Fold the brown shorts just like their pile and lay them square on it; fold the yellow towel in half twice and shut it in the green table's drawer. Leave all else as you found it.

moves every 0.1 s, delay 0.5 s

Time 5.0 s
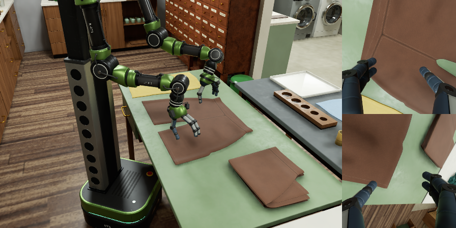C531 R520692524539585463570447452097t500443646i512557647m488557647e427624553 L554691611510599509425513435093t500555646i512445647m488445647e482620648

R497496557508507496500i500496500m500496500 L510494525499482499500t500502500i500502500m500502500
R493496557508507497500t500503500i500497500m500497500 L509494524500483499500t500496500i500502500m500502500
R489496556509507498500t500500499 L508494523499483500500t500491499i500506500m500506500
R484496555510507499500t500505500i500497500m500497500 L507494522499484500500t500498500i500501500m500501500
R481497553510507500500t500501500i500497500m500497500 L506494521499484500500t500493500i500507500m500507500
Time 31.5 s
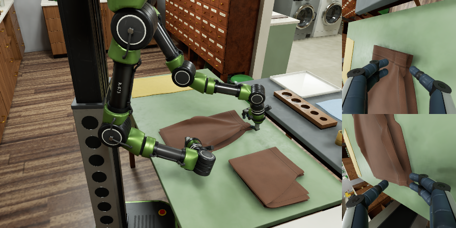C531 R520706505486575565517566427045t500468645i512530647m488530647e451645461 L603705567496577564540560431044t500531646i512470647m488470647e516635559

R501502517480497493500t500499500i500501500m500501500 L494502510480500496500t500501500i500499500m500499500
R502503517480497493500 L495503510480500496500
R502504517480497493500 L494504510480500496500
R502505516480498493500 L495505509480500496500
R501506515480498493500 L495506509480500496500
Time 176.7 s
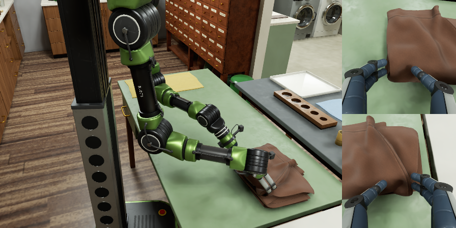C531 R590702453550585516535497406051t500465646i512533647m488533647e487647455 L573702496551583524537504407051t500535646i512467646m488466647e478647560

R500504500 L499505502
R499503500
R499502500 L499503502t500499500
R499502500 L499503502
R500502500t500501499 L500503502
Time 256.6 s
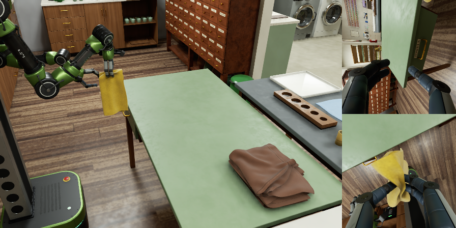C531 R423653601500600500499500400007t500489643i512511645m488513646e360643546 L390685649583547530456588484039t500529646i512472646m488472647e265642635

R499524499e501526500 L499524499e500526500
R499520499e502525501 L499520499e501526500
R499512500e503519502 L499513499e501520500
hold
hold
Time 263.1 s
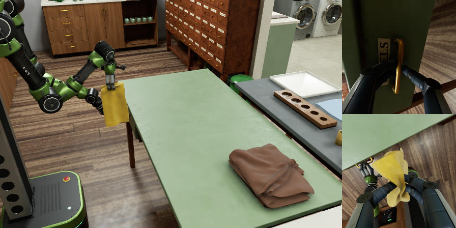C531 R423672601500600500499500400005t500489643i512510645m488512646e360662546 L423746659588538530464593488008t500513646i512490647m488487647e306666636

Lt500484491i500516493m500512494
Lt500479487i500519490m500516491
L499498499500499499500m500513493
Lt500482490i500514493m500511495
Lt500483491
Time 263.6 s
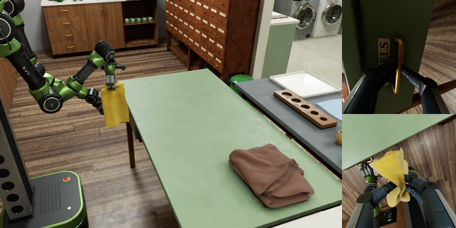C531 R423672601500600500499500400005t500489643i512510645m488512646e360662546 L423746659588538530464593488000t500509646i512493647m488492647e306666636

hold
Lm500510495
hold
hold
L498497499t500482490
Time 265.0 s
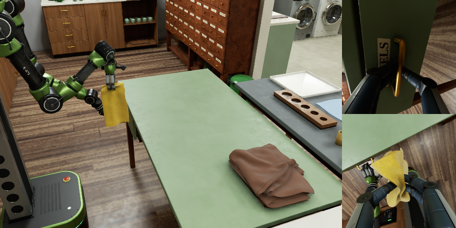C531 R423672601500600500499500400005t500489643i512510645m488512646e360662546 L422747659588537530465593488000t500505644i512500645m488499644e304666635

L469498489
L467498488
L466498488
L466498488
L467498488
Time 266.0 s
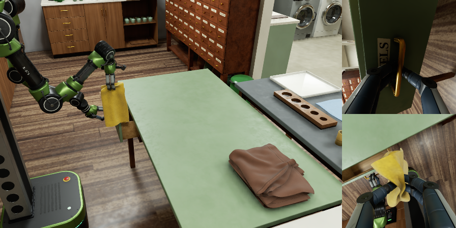C531 R423672601500600500499500400005t500489643i512510645m488512646e360662546 L399747651588537530465593488000t500505644i512500645m488499644e281665634

L477497491
L479498492
L482498493
L486498495
L490498496
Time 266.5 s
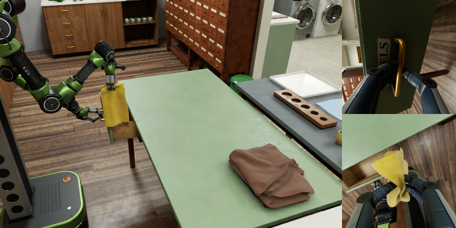C531 R423672601500600500499500400005t500489643i512510645m488512646e360662546 L388747647588537530465593488000t500505644i512500645m488499644e272663636

hold
hold
hold
hold
L497497498
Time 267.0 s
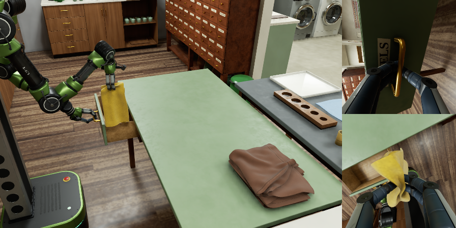C531 R423672601500600500499500400005t500489643i512510645m488512646e360662546 L379747644588537530465593488000t500505644i512500645m488499644e265661639

L495497498
L493498497
L492498497
L491498496
L491497497
L492497497
L492498497
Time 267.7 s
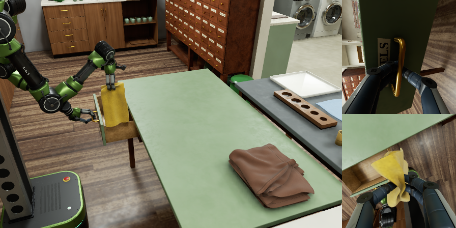C531 R423672601500600500499500400005t500489643i512510645m488512646e360662546 L378747644588537530465593488000t500505644i512500645m488499644e264661640

L492498496
L491498496
L491498497
L492498497
L492498497
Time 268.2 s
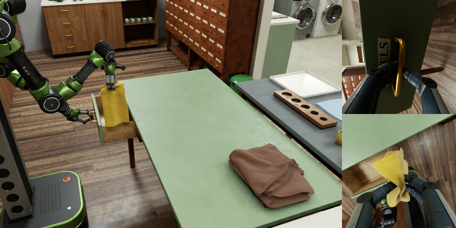C531 R423672601500600500499500400005t500489643i512510645m488512646e360662546 L375747643588537530465593488000t500505644i512500645m488499644e262660642

L491498496
L491498497
L492497497
L492497497
L492498497
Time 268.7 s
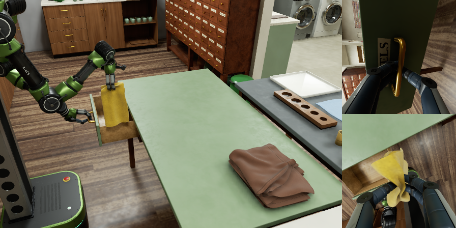C531 R423672601500600500499500400005t500489643i512510645m488512646e360662546 L372747642588537530465593488000t500505644i512500645m488499644e261659644

L491498497
L491498496
L491498496
L492498497
L493497497
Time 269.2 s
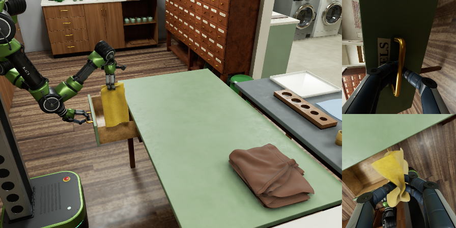C531 R423672601500600500499500400005t500489643i512510645m488512646e360662546 L369747641588537530465593488000t500505644i512500645m488499644e260658646

hold
hold
hold
hold
R496498504500499500500
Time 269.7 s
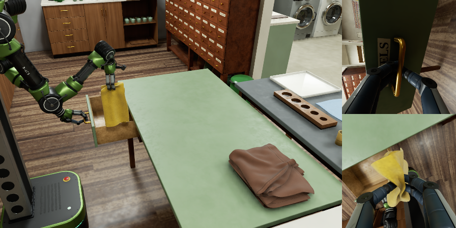C531 R423672601500600500499500400005t500489643i512510645m488512646e360662546 L366747640588537530465593488000t500505644i512500645m488499644e259657649

R492497509500498500500
R488496516500496500500
R485495522501495500500
R483495526501495500500
R483495528501495500500
R484496528500495500500m500486494
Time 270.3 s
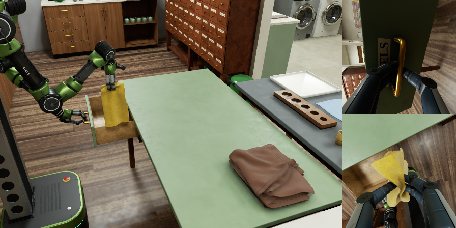C531 R423672601500600500499500400005t500489643i512510645m488512646e360662546 L365746639588537530465593488000t500505644i512500645m488499644e259657650

R485497528500495500500
R485498528500495500500
R485498529501495500500
R486498529501495500500
R486499529501495500500
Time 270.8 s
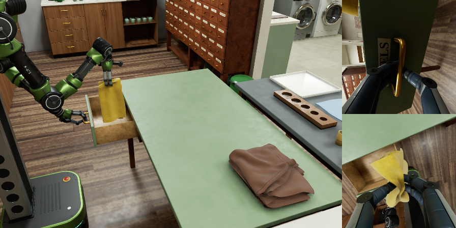C531 R417670611500600500506500400005t500489643i512511645m488512646e360661550 L365746639588537530465593488000t500505644i512500645m488499644e259657650

R487500529501496500500
R487500530501496500500
R487500529501496500500
R487500529500495500500
R487500529500495500500
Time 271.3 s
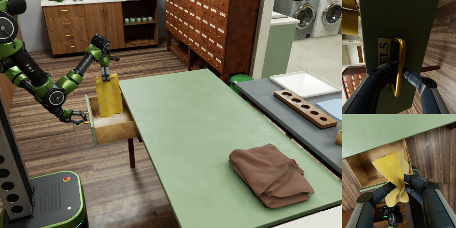C531 R410670625500600500514500401005t500489643i512511645m488512646e360659557 L365746639588537530465593488000t500505644i512500645m488499644e259657650

R487500530500495500500i500486494
R487500530501496500500
R487501529501496500500
R488501529501496500500
R488501529501495500500
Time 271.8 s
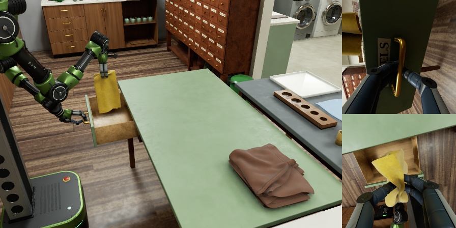C531 R405670638500600500521500402005t500489643i512511645m488512646e361656564 L365746639588537530465593488000t500505644i512500645m488499644e259657650

R488501529501495499500 L499498499
R488502529501495500500
R488503529
R489504529501498500500
R489505529
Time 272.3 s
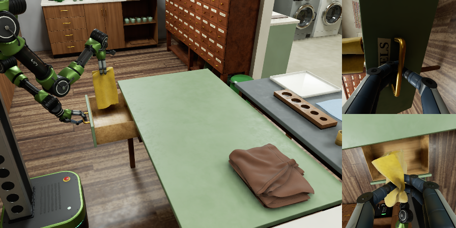C531 R400671651500600500526500404005t500490643i512511646m488512646e361654570 L365746639588537530465593488000t500505644i512500645m488499644e259657650

R489507528502500500500
R489509528
R489511526502500500500
R490514525502500500500
R491517523503499500500
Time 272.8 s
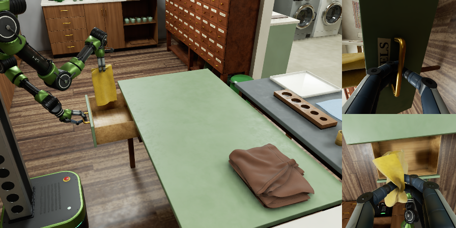C531 R396673664500600500532500405005t500490643i512511646m488511646e361649578 L365747640588537530465593488000t500505644i512500645m488499644e259657650

R492521520503500501500
R493524517503500501500
R494527514503500501500
R495528511504500500500
R496529508
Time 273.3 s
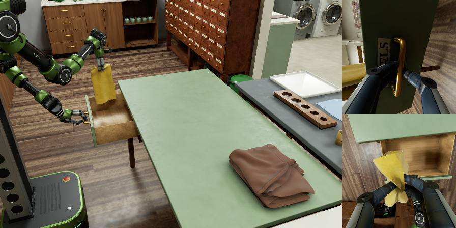C531 R391677677499600502532502405005t500490643i512511646m488511646e361645584 L365747640588537530465593488000t500505644i512500645m488499644e259657650

R497529505503500500500
R498525502
R498520501502500501500
R499511499
R499505499
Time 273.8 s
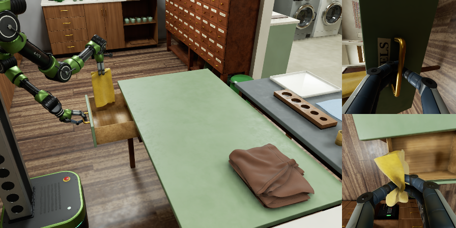C531 R389688685498600505532506405005t500490643i512511646m488511646e360644587 L365747640588537530465593488000t500505644i512500645m488499644e259657650

hold
hold
hold
hold
hold
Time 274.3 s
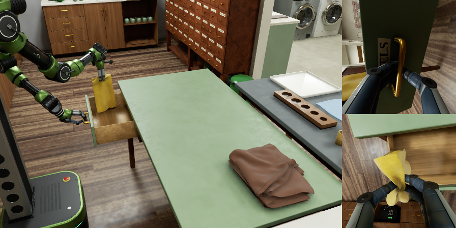C531 R388699687497600508532508405005t500490643i512511646m488511646e359644587 L365747640588537530465593488000t500505644i512500645m488499644e259657650

hold
hold
hold
hold
R499498498500499500500
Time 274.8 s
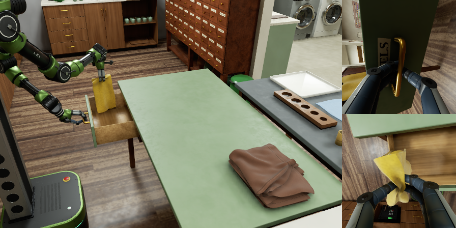C531 R388700687497600508532509405005t500490643i512511646m488511646e359644586 L365747640588537530465593488000t500505644i512500645m488499644e259657650

hold
hold
R500499499
hold
hold
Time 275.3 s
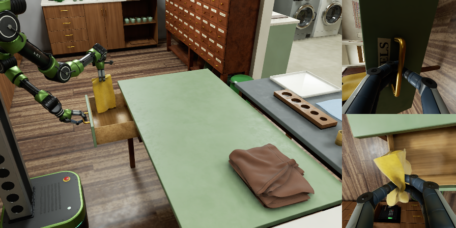C531 R388700687497600508531509405005t500490643i512511646m488511646e359644586 L365747640588537530465593488000t500505644i512500645m488499644e259657650

hold
R499502498501500500500
R499506498502500500500
R500512497
R501516496503499500500
R501518494504499501500
R502517492506499502500
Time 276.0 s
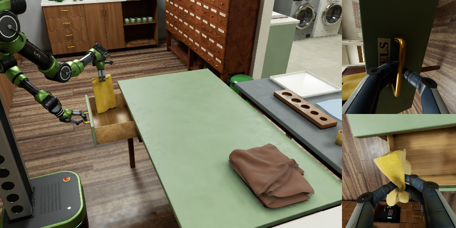C531 R388700687497600508532508406005t500490643i512511646m488511646e360644587 L365747640588537530465593488000t500505644i512500645m488499644e259657650

R503516488506500502500
R504514486506500502500
R504513484505500502500
R504512484505500501500
R504513484505500501500
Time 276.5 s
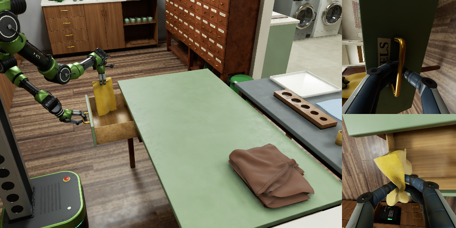C531 R389707685496599513533513406005t500490643i512511646m488511646e360646584 L365747640588537530465593488000t500505644i512501645m488499644e259657650

R504514484505500501500
R504514484505500502500
R504514484504500502500
R504513485504500501500
R504514485503500501500
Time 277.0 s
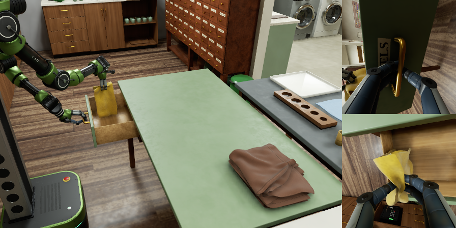C531 R390712680493598519532521408004t500490643i512510645m488511645e359650578 L365747640588537530465593488000t500505644i512501645m488499644e259657650

R504514485503500501500
R504513485503500501500
R503511487503500501500
R502508490
R501504493
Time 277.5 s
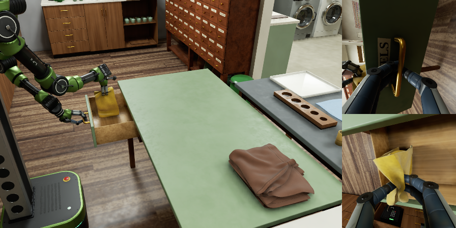C531 R392719674491596526532527409004t500489643i512510645m488511645e359654571 L365747640588537530465593488000t500505644i512501645m488499644e259657650

R501502496501500500500
R500500498
hold
hold
hold
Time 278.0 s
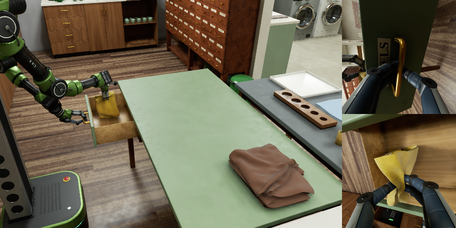C531 R394724669490595529531531410004t500489643i512510645m488511645e358656567 L365747640588537530465593488000t500505644i512501645m488499644e259657650

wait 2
R499495500499500500500
R499491501498500499500
R498485503497500499500
R497481504496500498500
R497478506496501498500
R496477508495501498500
R496478509495500499500
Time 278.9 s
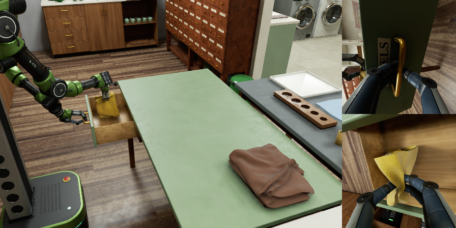C531 R394724669490595529531531410004t500489643i512510645m488511645e358656567 L365747640588537530465593488000t500505644i512501645m488499644e259657650

R496479510495500499500
R496480510495500498500
R495479511495500498500
R495479511496500498500
R494481512496500499500
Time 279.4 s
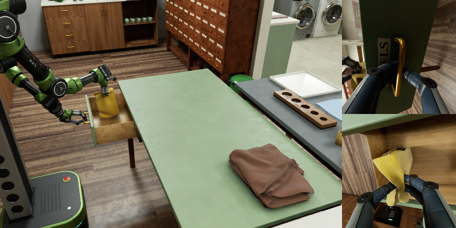C531 R393717671492597524531525408004t500490643i512510645m488511645e358655569 L365747640588537530465593488000t500505644i512501645m488499644e259657650

R494482513496500499500
R494483514496500499500
R494483515496500498500
R493485516495500498500
R493488517495500498500t500515493
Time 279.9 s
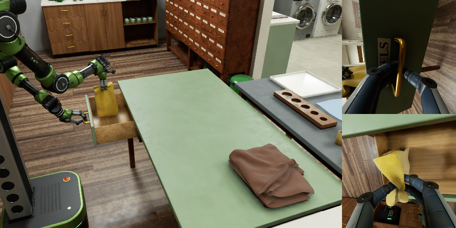C531 R392708676495599516532516407004t500490643i512510645m488511645e359651576 L365747640588537530465593488000t500505644i512501645m488499644e259657650

R492491519495500498500
R492495520496500498500
R492496520497500499500
R492497520497500499500
R492498519497500498500
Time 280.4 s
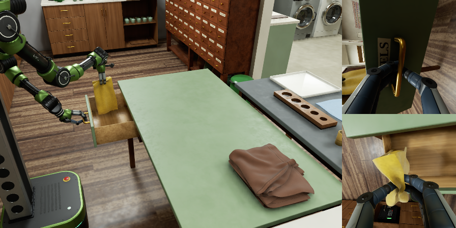C531 R389701683497600509532509406004t500490643i512510646m488511646e359646584 L365747640588537530465593488000t500505644i512501645m488499644e259657650

R493504516498500499500
R495509512500500500500
R497512506502500500500
R498511502
R499507499502500500500
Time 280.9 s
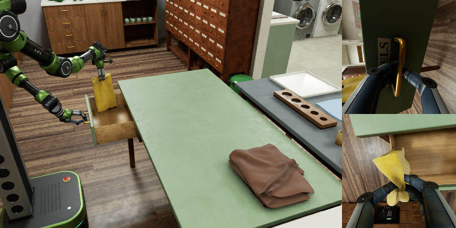C531 R387700691499600503532503405004t500490643i512510646m488512646e360638593 L365747640588537530465593488000t500505644i512501645m488499644e259657650

hold
hold
hold
hold
hold
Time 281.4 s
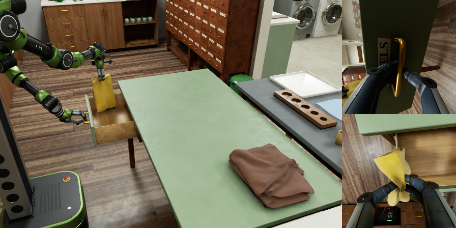C531 R385704696499600502532502405004t500490643i512511646m488512646e360632599 L365747640588537530465593488000t500505644i512501645m488499644e259657650

hold
R499498498
hold
hold
hold
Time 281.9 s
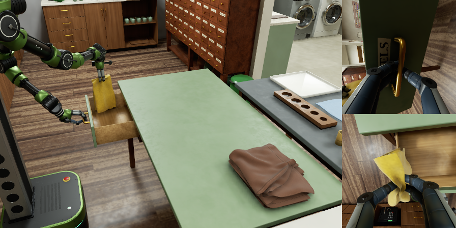C531 R385704697499600503532504405004t500490643i512511646m488512646e360632599 L365747640588537530465593488000t500505644i512501645m488500644e259657650

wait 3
R499502498
R500506498
R500511496501500501500
R501513494502500501500
R502511488503500501500
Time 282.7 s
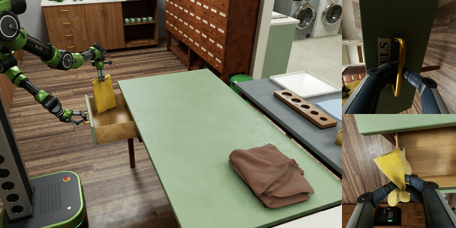C531 R385704696499600503532503405004t500490643i512511646m488512646e360633598 L365747640588537530465593488000t500505644i512501645m488500644e259657650

R504508483504500501500
R505504480504500501500
R506502479504500501500
R506501480503500501500
R506501480503500501500
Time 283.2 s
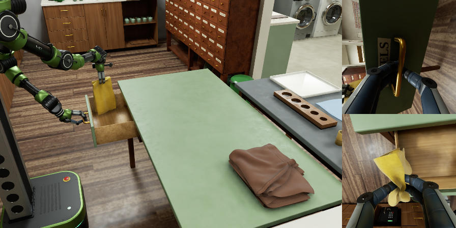C531 R385709695498600504532505406004t500490643i512511646m488512646e361633598 L365747640588537530465593488000t500505644i512501645m488500644e259657650

R506501480503500501500
R506501479503500501500
R506501479503500502500
R505501479504500502500
R506501479504500501500
